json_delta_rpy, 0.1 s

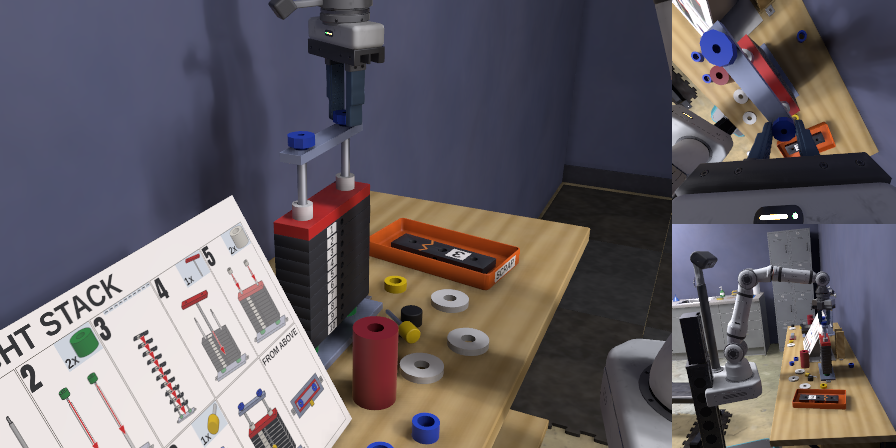R 533 -144 1133, 0 0 -100, 70 -71 0, 31. Camera 347 801 1378, 19 -90 -39, -98 -21 0

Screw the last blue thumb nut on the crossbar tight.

{"arm": {"grip": 0.45}}
